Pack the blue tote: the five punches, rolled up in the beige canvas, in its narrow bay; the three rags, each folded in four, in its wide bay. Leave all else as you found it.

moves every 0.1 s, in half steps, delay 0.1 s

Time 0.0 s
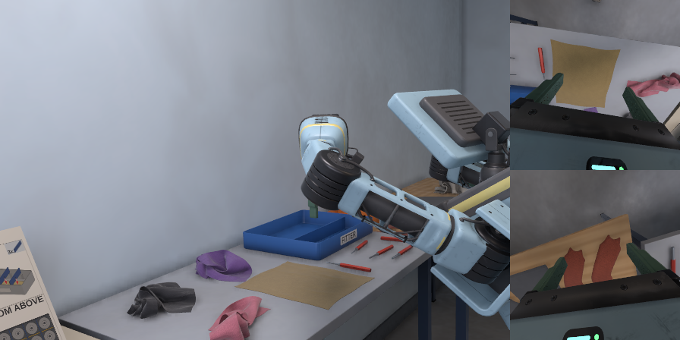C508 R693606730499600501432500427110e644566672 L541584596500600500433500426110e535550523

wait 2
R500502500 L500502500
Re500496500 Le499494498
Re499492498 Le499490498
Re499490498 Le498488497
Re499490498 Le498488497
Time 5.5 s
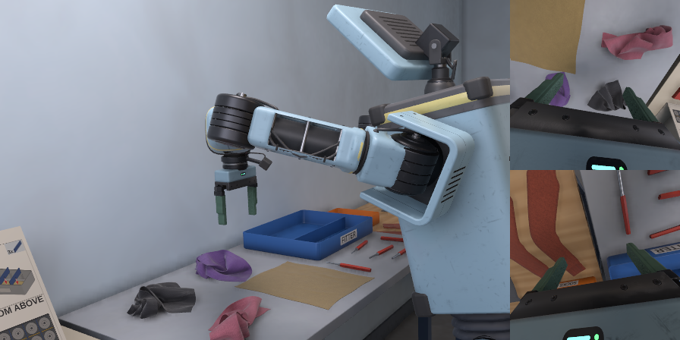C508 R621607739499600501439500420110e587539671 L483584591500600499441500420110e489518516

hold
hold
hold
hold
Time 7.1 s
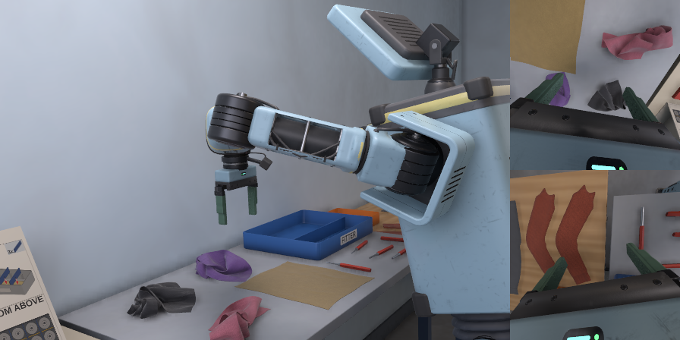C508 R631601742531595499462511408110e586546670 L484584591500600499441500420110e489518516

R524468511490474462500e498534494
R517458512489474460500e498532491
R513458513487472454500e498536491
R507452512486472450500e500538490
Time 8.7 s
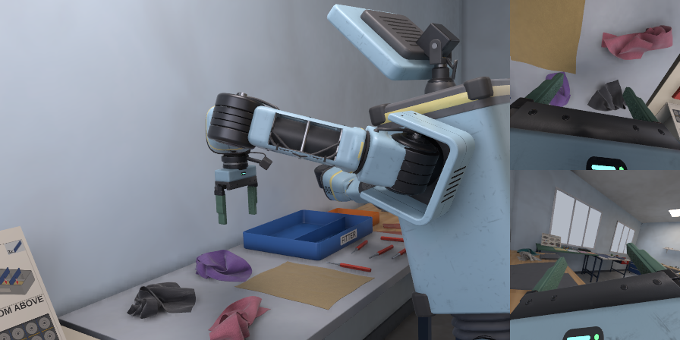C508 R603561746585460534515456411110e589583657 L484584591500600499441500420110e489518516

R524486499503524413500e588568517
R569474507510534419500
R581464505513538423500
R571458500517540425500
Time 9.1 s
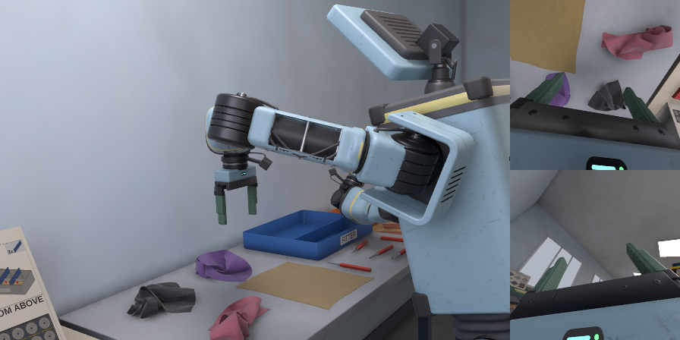C508 R604558745547415525473459413110e606598659 L484584591500600499441500420110e489518516

R553458493519540427500
R539460487522540424500
R520466484525540425500
R502472480528538422500e630494517
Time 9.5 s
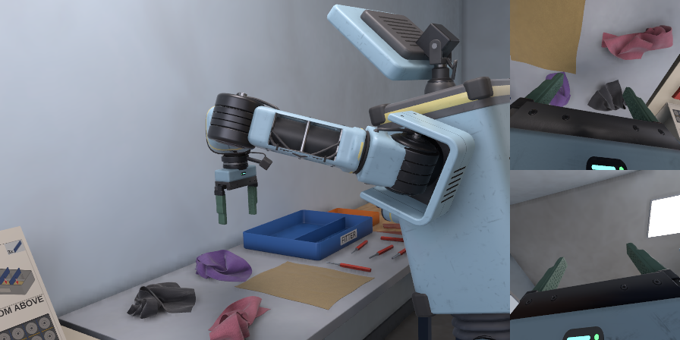C508 R616549743497400504434499425110e633604665 L484584591500600500441500420110e489518516

R481480476534536420500e629480515
R455490469542534418500e616466518
R424504458553530415500e599454522
R400524451561522416500
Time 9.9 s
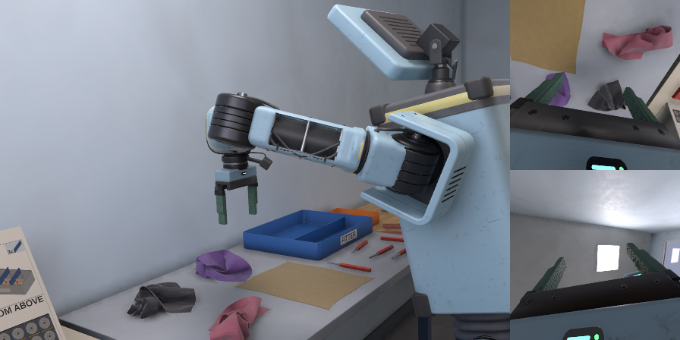C508 R612544738440420489433557452110e660601669 L484584591500600500441500420110e489518516

R396546449566516422500
R406564452571512426500
R423576457574506429500
R446584467575502433500e534440524
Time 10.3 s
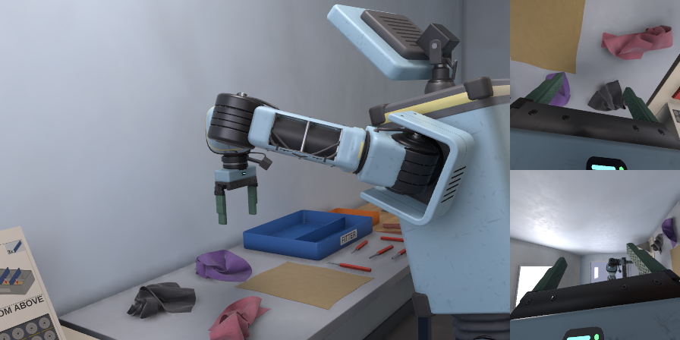C508 R590553727406479475478597501110e674588674 L484584591500600499441500420110e489518516

R463590476580498437500e529440521
R479590483581492441500e526438520
R490588485584484442500e523434520
R495580481578474446500e512440519
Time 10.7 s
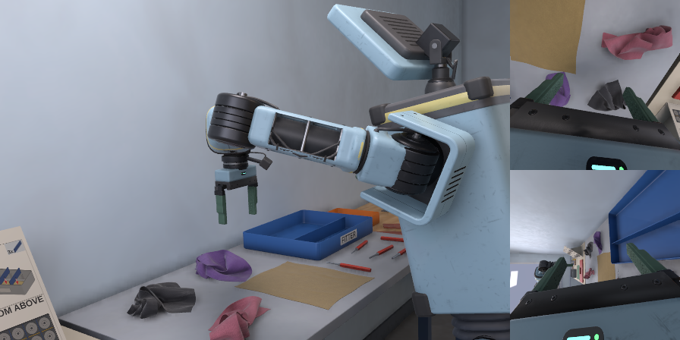C508 R581572722410539480522579557110e681575679 L484584591500600500441500420110e489518516

R493556472563468460500e501452517
R486536460541466475500e491468515
R479526451525466483500e482480516
R477516452519468485500e477486516
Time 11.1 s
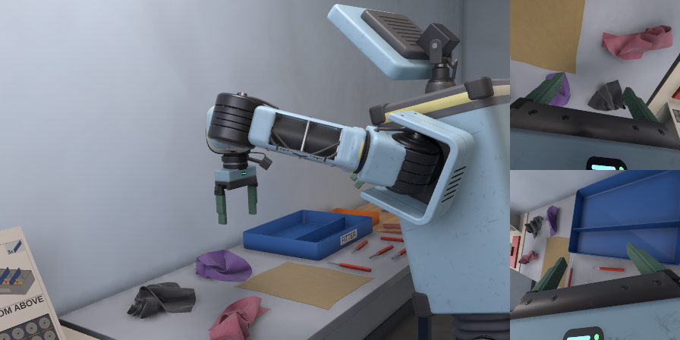C508 R579586715431571489523536590110e681565683 L484584591500600499441499420110e489518516

R483518452517468486500e480486513
R487512454516468488500e481484512
R494516457516470488500e483484511
R496514460516470488500e487482510
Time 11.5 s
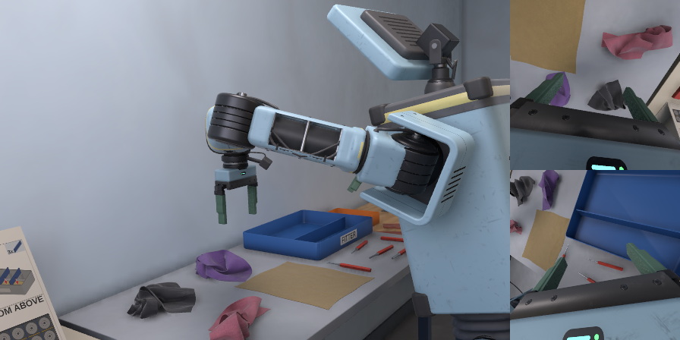C508 R575590705442580485503521598110e677561686 L484584591500600499441500420110e489518516

R500514464516472488500e487480510
R502516468516472488500e486482508
R506514469514474489500e488482507
R510512474513474487500e491482507
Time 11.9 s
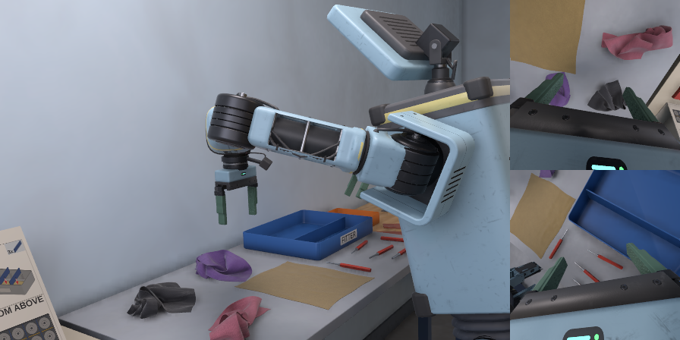C508 R575593697454587484483509598110e674557688 L484584591500600499441499420110e489518516

R514516476513476487500e491482507
R514512479514476489500e494482505
R515510480511476489500e494482505
R518510484511478489500e495482504
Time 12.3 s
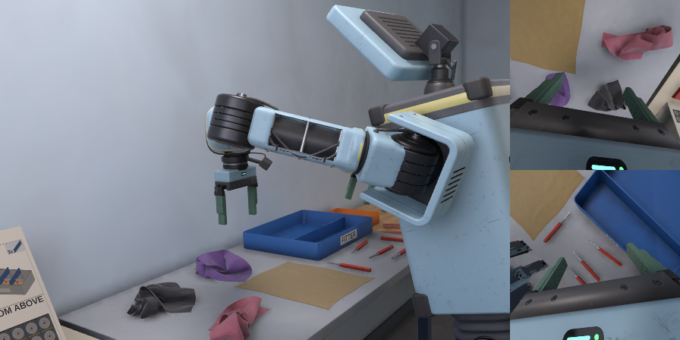C508 R577596692465593485465502594110e673553689 L484584591500600499441500420110e489518516

R519514485511480489500e497484502
R519510488511482489500e497484502
R520510490509482488500e497484502
R521510491507482489500e501486502
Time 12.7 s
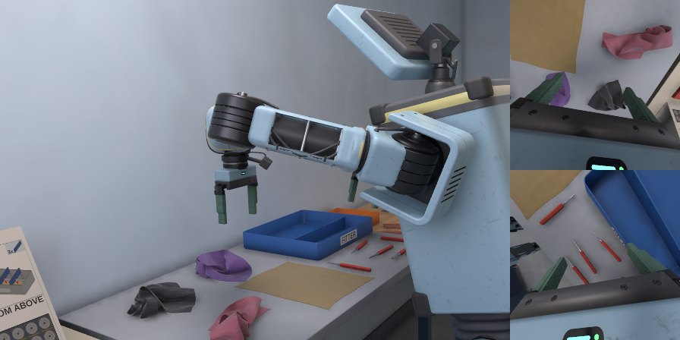C508 R581599688475596489451497587110e672550690 L484584591500600500441500420110e489518516

R521508491508482491500e498486501
R519508492508484491500e498488501
R519504495508486491500e503488500
R522506495505486491500e500488500
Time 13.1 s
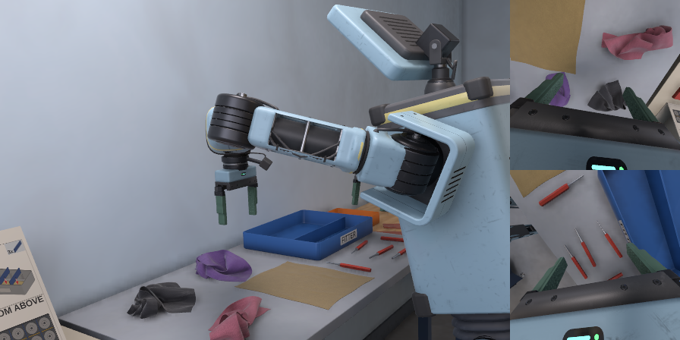C508 R586601686484598492440496580110e671547690 L484584591500600499441500420110e489518516

R520508497505488491500e503488500
R518506496507488492500e500490500
R518504496505490493500e502490499
R518504496502490493500e500492500
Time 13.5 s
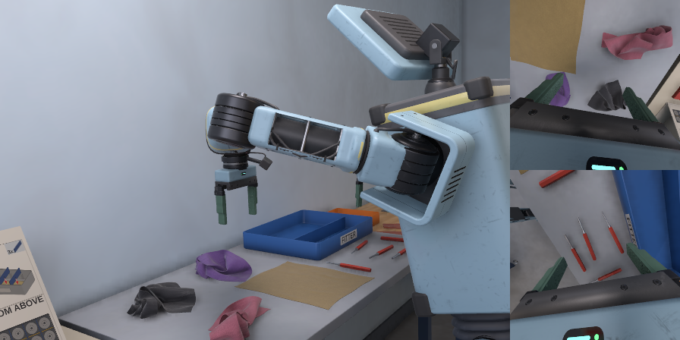C508 R590602685491599496432497573110e672544690 L484584591500600500441500420110e489518516

R514504499502492493500e503492500
R513504497503492495500e500494500
R512500499503492495500e500492500
R512504499503494495500e500496500
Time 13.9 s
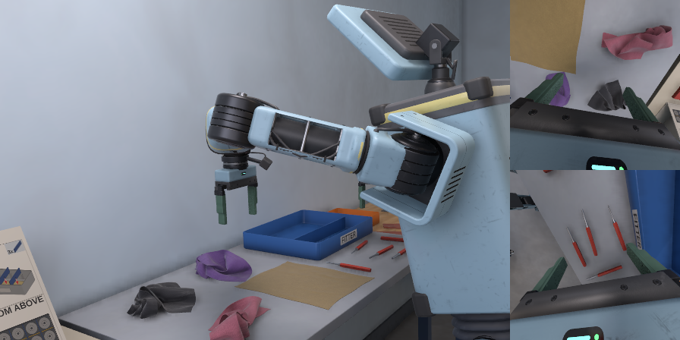C508 R593603685495600498427498569110e672542690 L484583591500600500441500420110e489518516

R509500498502494496500e500494500
R509502498502496496500
R507502499
R506500501502498499500
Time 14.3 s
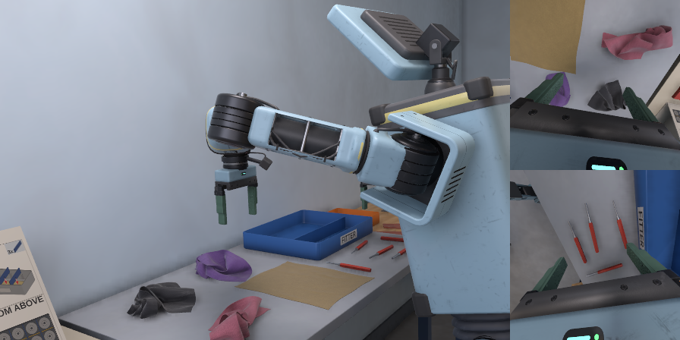C508 R596604684499600499424500565110e672541690 L484584591500600499441500420110e489518516

hold
hold
hold
R502526499500498500485
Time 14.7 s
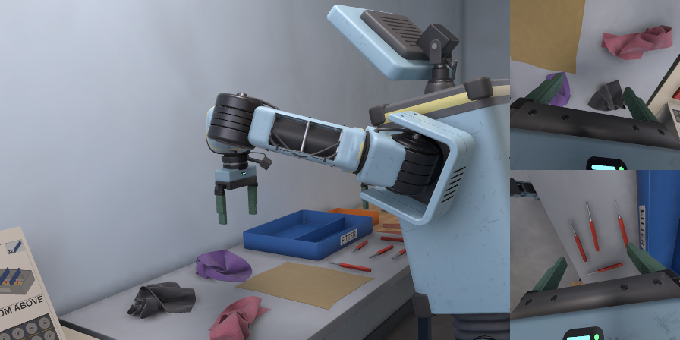C508 R596604684500600500424500565110e673541690 L484584591500600499441500420110e489518516

R503550500500498500470
R503560500
R503558500500502500475
R503558500
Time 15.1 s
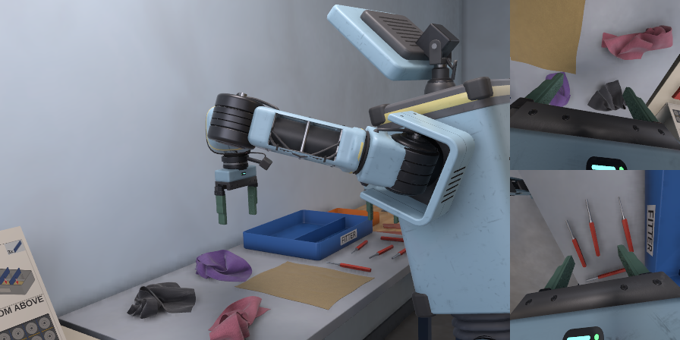C508 R597614685500600500423500564073e672544690 L484584591500600499441500420110e489518516

R503556500500500500485e490508503
R503558498e487508503
R502556499500500500484e487512503
R503558500e485512504
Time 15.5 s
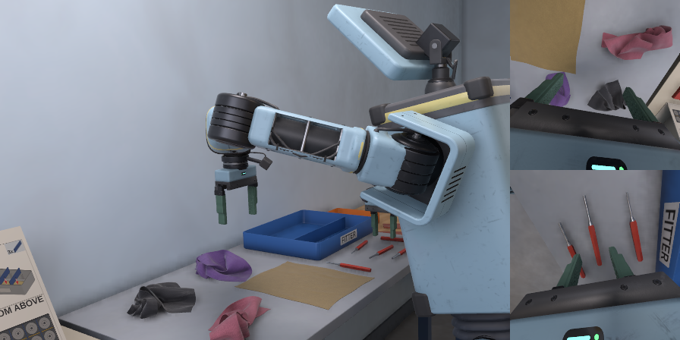C508 R597627684500600500424500565044e670546691 L484584591500600500441500420110e489518516

R503554500e487516503
R500532500e494510502
hold
hold
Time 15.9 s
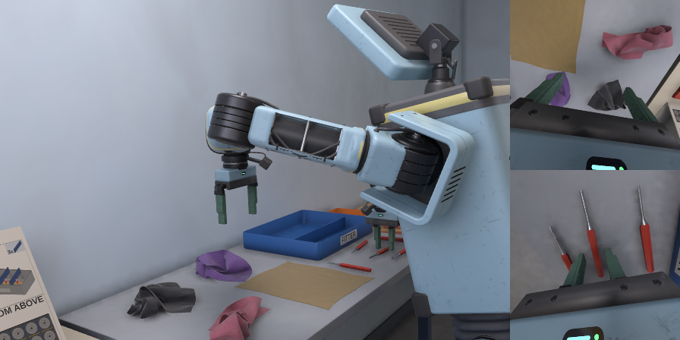C508 R598636685500600500424500565035e667549691 L484584591500600500441500420110e489518516

hold
hold
R500504500
R500510500
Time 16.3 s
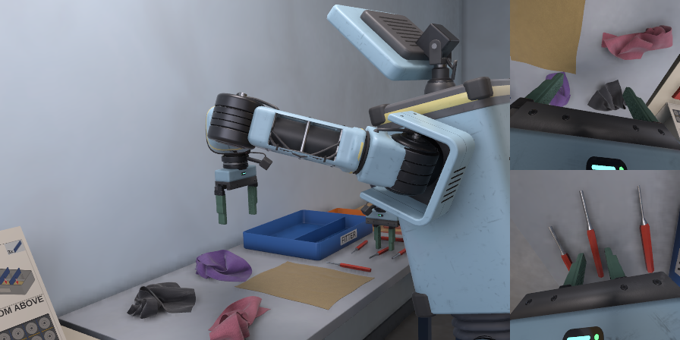C508 R598636685500600500424500565035e667549691 L484584591500600499441500420110e489518516

R500512500
R502510499
R500510500
R500510500
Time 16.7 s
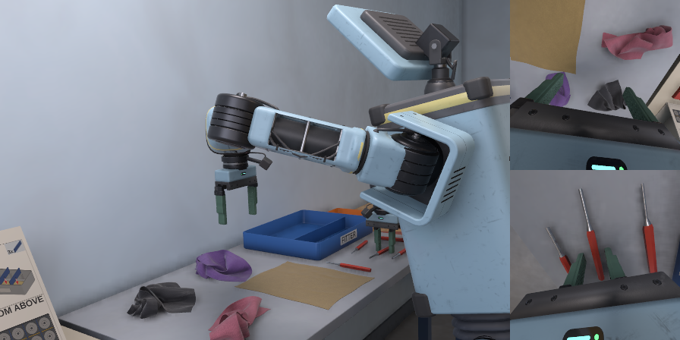C508 R598638684500600500424500565035e666549691 L484584591500600499441500420110e489518516

R500500500
hold
hold
hold
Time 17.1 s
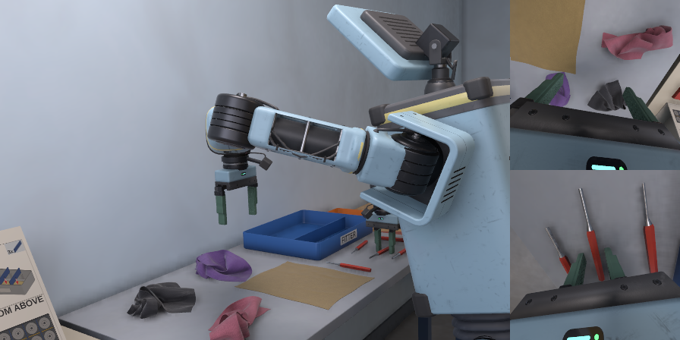C508 R598638685500600500424500565035e666550691 L484584591500600499441500420110e489518516

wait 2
R498498501500500500484
R498496501500500500465
R498496501
hold
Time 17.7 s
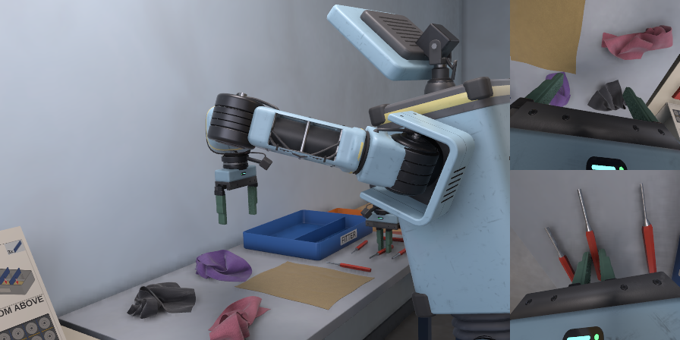C508 R598638685500600500424500565013e666550691 L484584591500600499441500420110e489518516

hold
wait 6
R498478497
R494458492
R489452489
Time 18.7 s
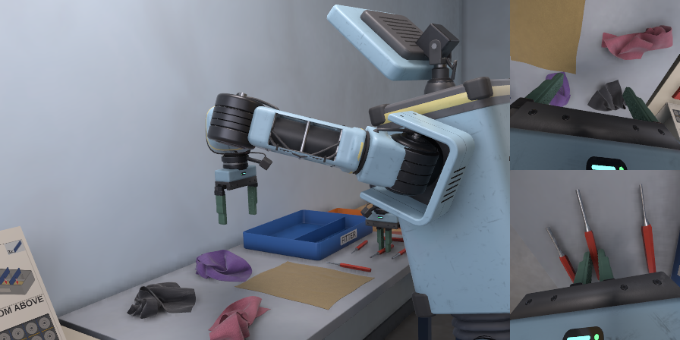C508 R597636685500600500424500565013e667549691 L484584591500600499441500420110e489518516

R486458486
R484468482
R483480478
R476488473
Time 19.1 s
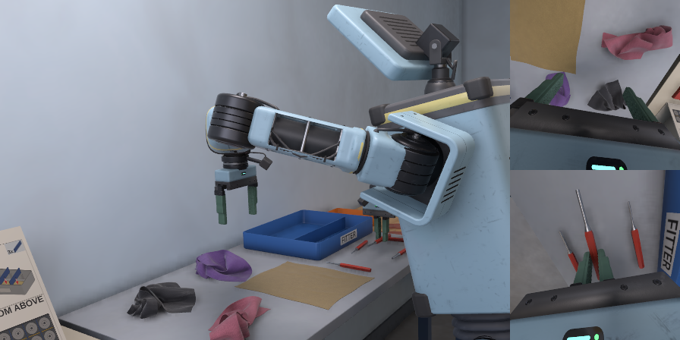C508 R595627681500600500424500565013e666547692 L484584591500600499441500420110e489518516

R470496468
R463500456500498500500
R454500445e436502510
R446500438e424502507
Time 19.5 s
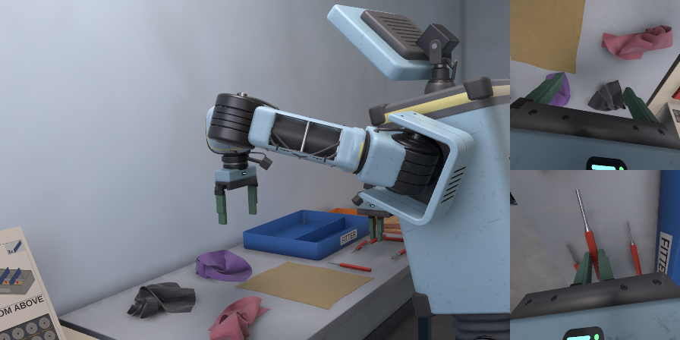C508 R588626674500600500423500564013e658548693 L484584591500600499441499420110e489518516

R438500431500498500500e414506504
R435500427e406510497
R434500422498498501500e401512491
R431498419e396510485
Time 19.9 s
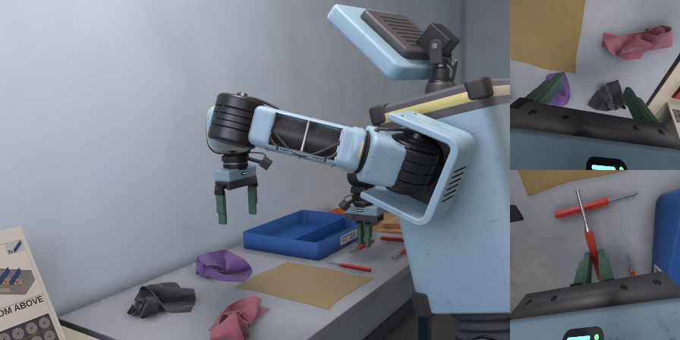C508 R575626659501600500423500563013e640549694 L484584591500600499441499420110e489518516

R430500418e395512476
R430498418501498502500
R431498419
R439502426500498500500
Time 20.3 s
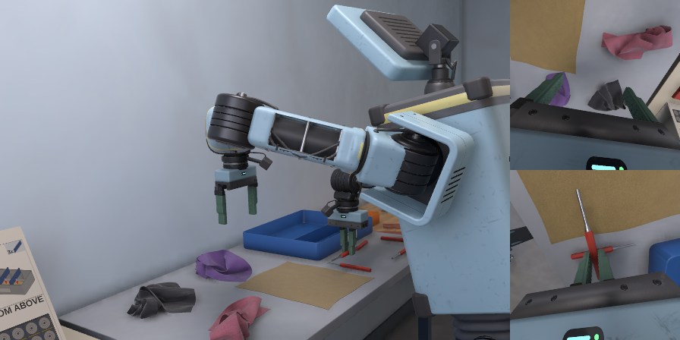C508 R560625642500600500422500562013e617552689 L484583591500600500441500420110e489518516

R441498432498498501500
R446498438498498501500
R454500445
R463500456500498500500
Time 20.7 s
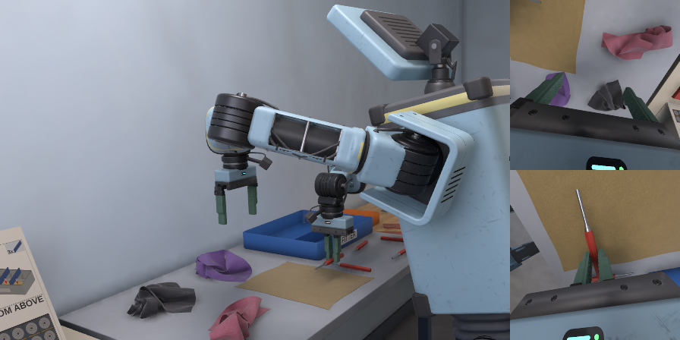C508 R547626627500600500421500561013e599554680 L484584591500600499441499420110e489518516

R471500467e463498473
R481504476e475498479
R485512481
R488522484
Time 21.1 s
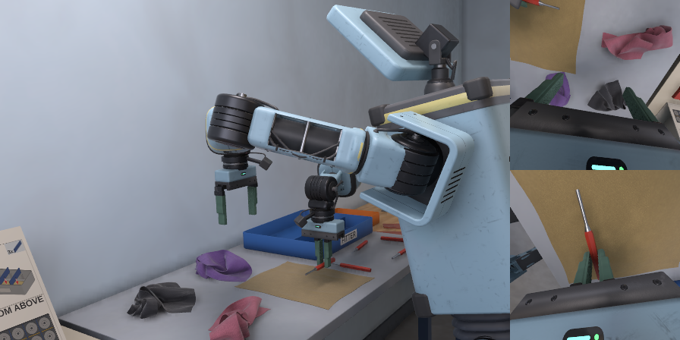C508 R540626619500600500421500561013e591555673 L484584591500600499441500420110e489518516

R492532486
R493534491
R495534494
R499522496
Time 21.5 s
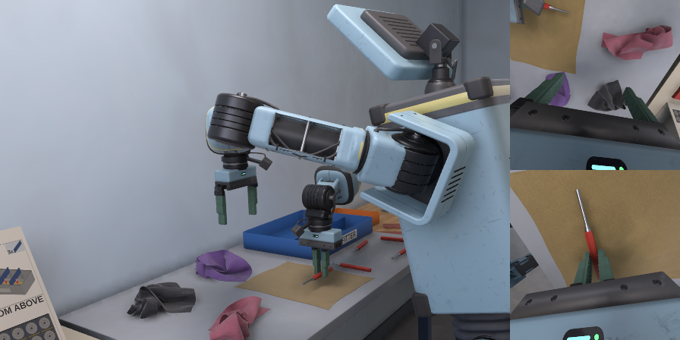C508 R538632616500600500421500561013e589559670 L484584591500600499441500420110e489518516

hold
hold
hold
hold
R498502501
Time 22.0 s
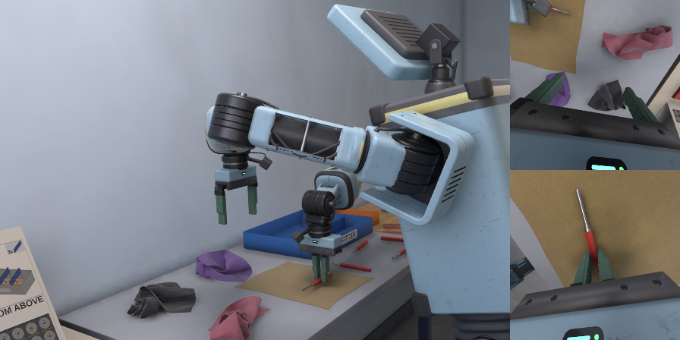C508 R538635615500600500421500561013e588561669 L484584591500600499441500420110e489518516

R498508501
R500510500
R500510500
R500510500
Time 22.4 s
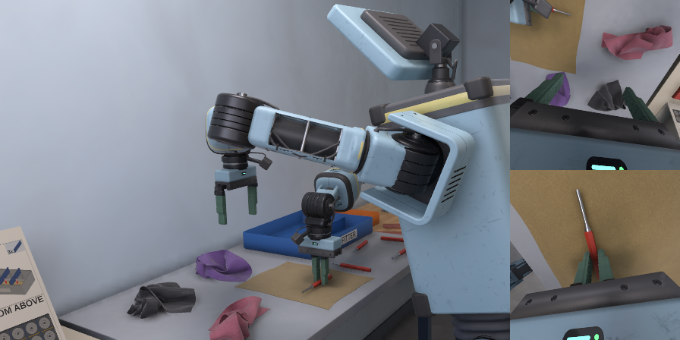C508 R537637615500600500421500561013e588561669 L484584591500600499441500420110e489518516

R500510500
R500500500
hold
R500500500
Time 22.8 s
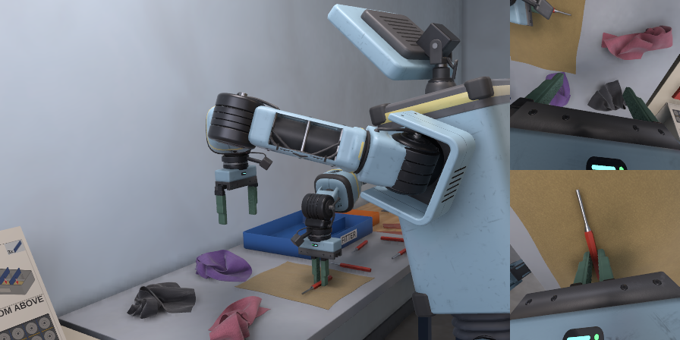C508 R537638615500600500421500561013e588562669 L484584591500600499441500420110e489518516

hold
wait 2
R500500500500500500510
hold
R502500499500500500515
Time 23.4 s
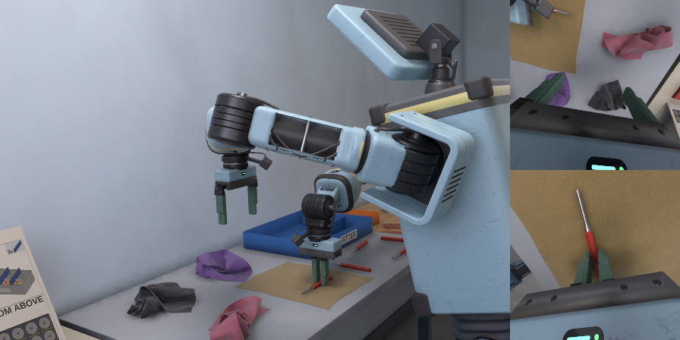C508 R537638615500600500421500561013e588562669 L484584591500600499441500420110e489518516

hold
hold
hold
R502480503
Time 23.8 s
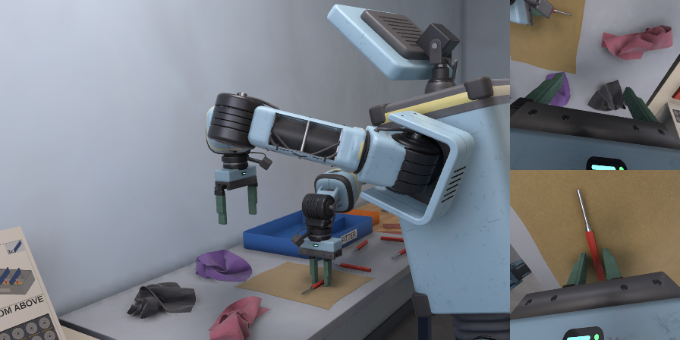C508 R538638615500600500421500561028e588562669 L484584591500600499441500420110e489518516

R505462506500500500506
R506460508
R511472511
R517484515
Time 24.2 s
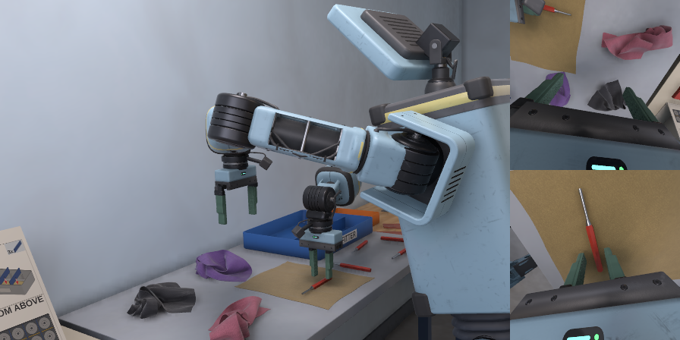C508 R538631616500600500421500561034e589559671 L484584591500600500441500420110e489518516

R522492521
R532496528
R541498536
R550500544
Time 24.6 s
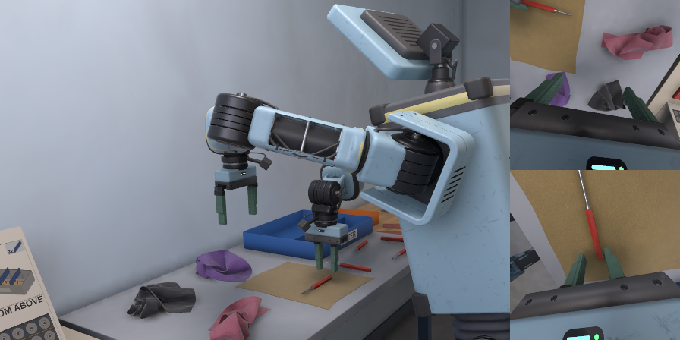C508 R544629621500600500421500561034e594557676 L484584591500600500441500420110e489518516

R558500551
R565500556
R568498561
R572498563e589482539
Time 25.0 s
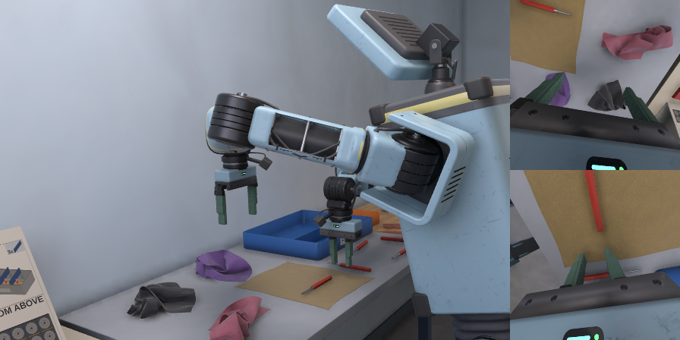C508 R556629631500600500421500561034e608555685 L484584591500600500441500420110e489518516

R575498566e597480536
R577500569e605482529
R580502569e610486523
R577498569e611486515
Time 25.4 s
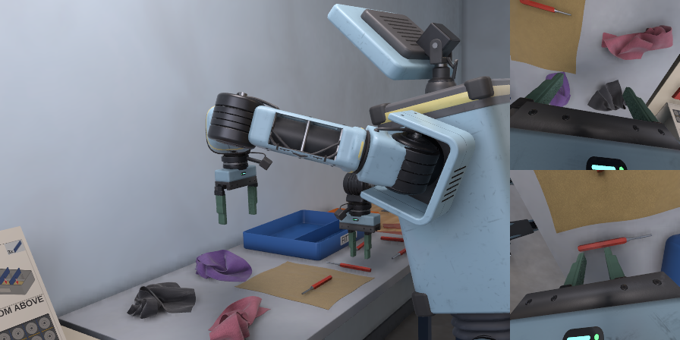C508 R572629646500600500420500561034e630552692 L484584591500600499441500420110e489518516

R579500568e613486505
R576498567e609486496
R571498564e604486489
R567502559
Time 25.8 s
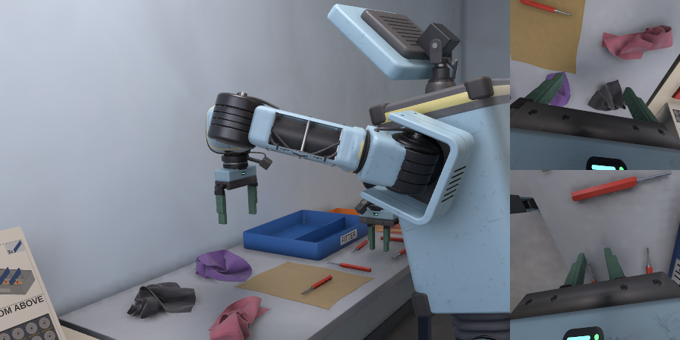C508 R589628661499600500421500561034e655549694 L484583591500600500441500420110e489518516

R562500556
R554500549
R547500544
R538500536
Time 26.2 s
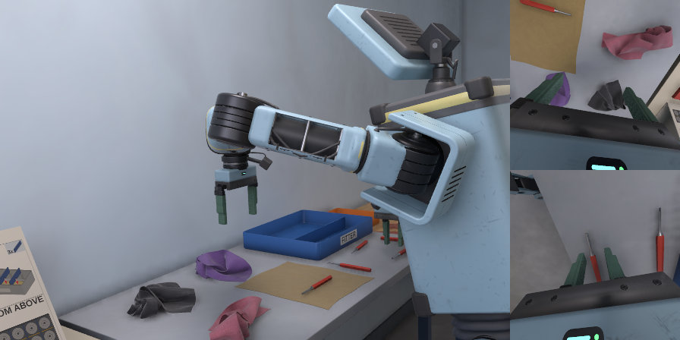C508 R603628672500600500420500561034e673547689 L484584591500600500441500420110e489518516

R529502528
R522506521
R518512516
R513522513
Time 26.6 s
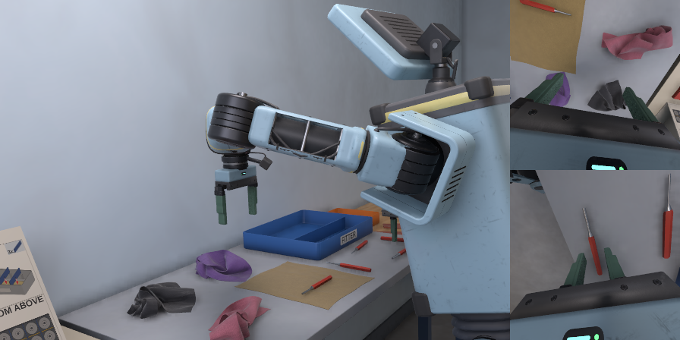C508 R610629679500600500421500561034e682546686 L484584591500600500441500420110e489518516

R511530511
R509534508500498500500
R507532505
R502522503
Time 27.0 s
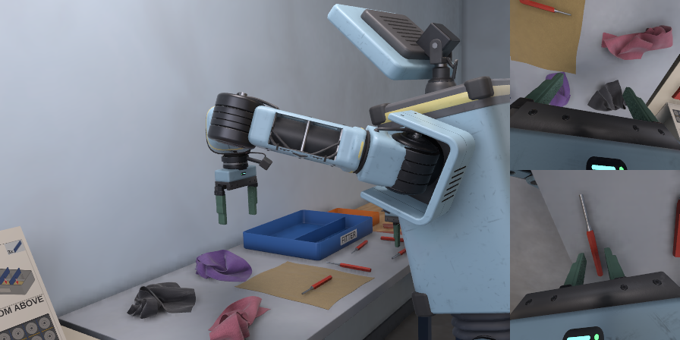C508 R613635682500600500420500560034e682547686 L484584591500600499441500420110e489518516

R501508502
hold
hold
R500500500500500500466
hold
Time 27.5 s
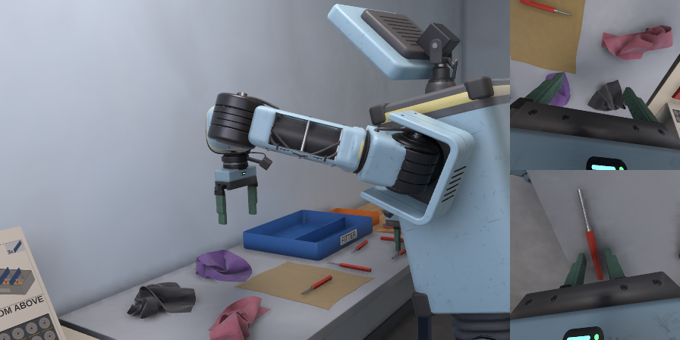C508 R613638682500600500420500560034e682548686 L484584591500600499441500420110e489518516

hold
hold
hold
hold
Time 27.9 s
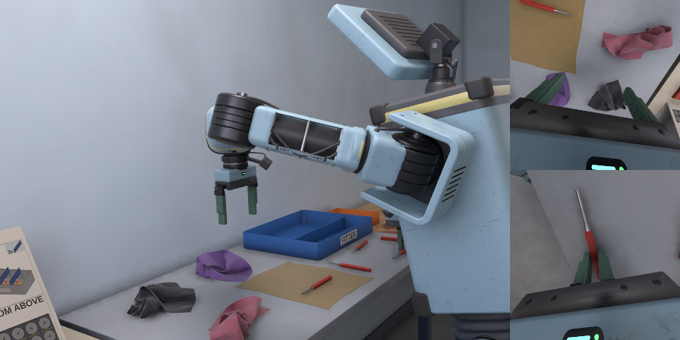C508 R613638682500600500420500560013e682548686 L484584591500600499441500420110e489518516

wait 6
R495478497
R491460492
R489454489
R486456486
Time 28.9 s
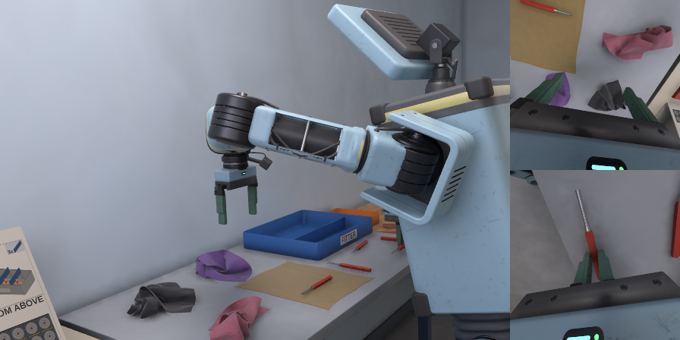C508 R612632681500600500420500560013e682547686 L484584591500600499441500420110e489518516

R483466485
R481478482
R475490479
R471496472
